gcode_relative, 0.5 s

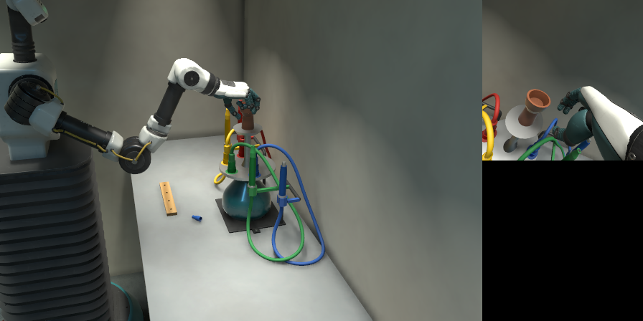R 644 -253 405, 39 10 -91, 92 -7 39, 32, tips 15 23 124, 24 70 125, 6 71 125, -10 40 66, -22 39 60. Base. Camera 272 -1584 922, 23 87 -44, 97 -26 1

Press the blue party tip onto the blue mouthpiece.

G91 G1 X-38.9 Y-24.8 Z-99.8 A-2.6 B8.2 C-3.8 S32.0
